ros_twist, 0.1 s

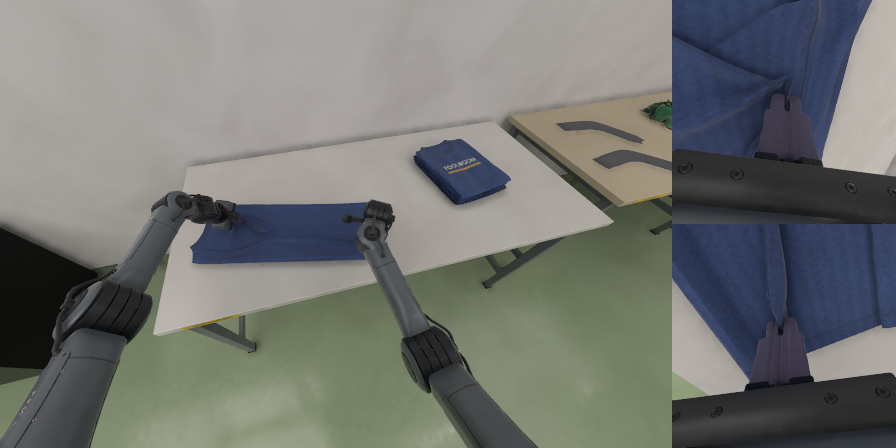R 645 -119 827, 14 -2 -99, 98 -15 14, 3. L 751 377 832, 49 -8 -87, 86 -13 50, 3. Base. Head 0 54. Camera 233 0 1521, 58 0 -81, 0 -100 0

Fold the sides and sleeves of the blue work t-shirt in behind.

right_twist: {linear: {x: 0.032, y: 0.002, z: 0.003}, angular: {x: 0.00, y: 0.00, z: 0.00}}
right_gripper: {position: 0.014}
left_twist: {linear: {x: 0.030, y: 0.000, z: 0.019}, angular: {x: -0.01, y: -0.09, z: -0.08}}
left_gripper: {position: 0.014}
cmd_vel: {linear: {x: 0.000, y: 0.000}, angular: {z: 0.00}}
head: {pan: 0.00, tilt: 0.00}
